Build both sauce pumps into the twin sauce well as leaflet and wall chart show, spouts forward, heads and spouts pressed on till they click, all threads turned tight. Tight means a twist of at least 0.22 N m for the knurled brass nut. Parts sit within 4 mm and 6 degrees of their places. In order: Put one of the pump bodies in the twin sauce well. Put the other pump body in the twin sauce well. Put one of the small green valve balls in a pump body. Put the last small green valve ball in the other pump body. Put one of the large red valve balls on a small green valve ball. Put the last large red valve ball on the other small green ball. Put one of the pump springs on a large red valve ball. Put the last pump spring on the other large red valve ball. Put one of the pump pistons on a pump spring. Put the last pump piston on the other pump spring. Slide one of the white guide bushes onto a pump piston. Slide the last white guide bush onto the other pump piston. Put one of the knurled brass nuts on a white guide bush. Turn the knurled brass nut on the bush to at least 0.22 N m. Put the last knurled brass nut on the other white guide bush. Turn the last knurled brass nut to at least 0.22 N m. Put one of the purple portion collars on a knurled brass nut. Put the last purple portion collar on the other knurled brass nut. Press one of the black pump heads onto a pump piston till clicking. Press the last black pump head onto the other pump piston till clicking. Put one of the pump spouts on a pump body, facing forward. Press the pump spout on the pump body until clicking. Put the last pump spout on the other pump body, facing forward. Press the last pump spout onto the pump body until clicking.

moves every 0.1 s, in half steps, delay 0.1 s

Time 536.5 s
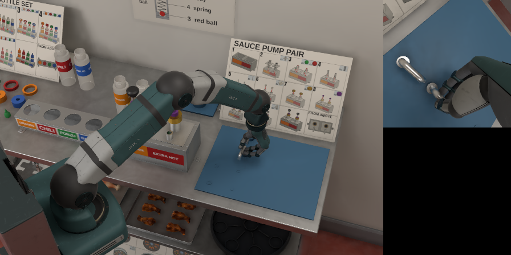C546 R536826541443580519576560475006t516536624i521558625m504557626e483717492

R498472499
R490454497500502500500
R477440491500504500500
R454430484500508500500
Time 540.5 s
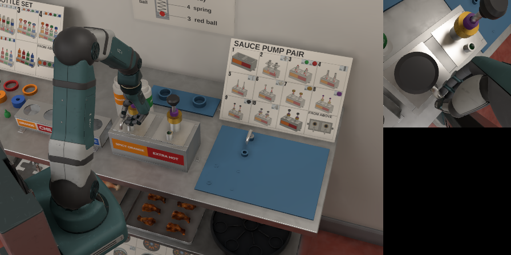C546 R439795550441580510576560476006t516536624i521558625m505556626e431676485

hold
hold
Rt500509497i500495498m500496498
Rt500501500i500500501m500500501
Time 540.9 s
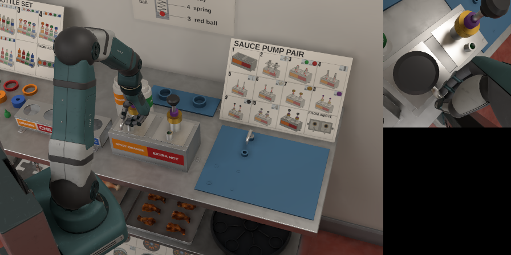C546 R440796550441580510576560476006t516536624i521557625m505556626e431677485

Rt500498500i500502500m500502500
Rt500496500i500504500m500505500
Rt500493499i500508499m500508498
Rt500493499i500508499m500508499
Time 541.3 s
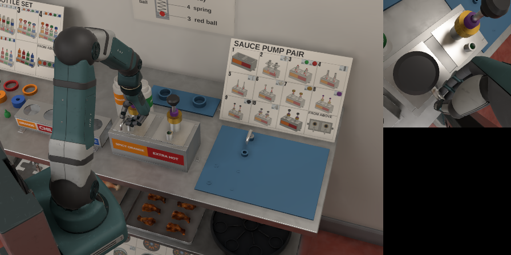C546 R440796550441580510576560476011t516533625i521559626m505558626e431677485

Rt500496500i500504500
Rt500499500
Rt500501500m499500500
hold
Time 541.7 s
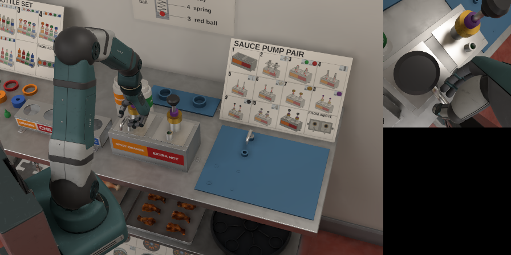C546 R439796550441580510576560476023t515528624i521566625m504566625e431677485

hold
R494508490505502499500
R487514479508506498500
R485516478508506498500
R490514482505504499500
